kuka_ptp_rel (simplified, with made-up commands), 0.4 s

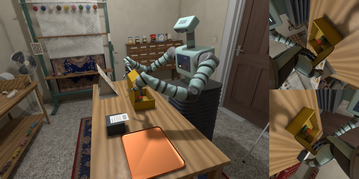R joints 46 35 -4 90 122 -106 -97, 575 -159 194, 69 52 -50, -69 68 -24, 40, tips 13 13 104, 17 65 105, 3 66 105. L joints 55 40 -19 82 128 -96 -107, 590 123 193, 63 -59 -51, 76 60 25, 40, tips 13 -13 104, 17 -65 105, 4 -65 105. Torso joints 216. Base. Camera 788 999 576, -22 -90 -39, -96 26 -6

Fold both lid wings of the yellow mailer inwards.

R: PTP_REL {A1 -5.06, A2 -2.27, A3 3.78, A4 0.89, A5 0.35, A6 7.43, A7 4.94}
R: GRIP(40.0)
L: PTP_REL {A1 -5.09, A2 -1.10, A3 3.21, A4 0.69, A5 2.07, A6 7.14, A7 5.52}
L: GRIP(39.3)
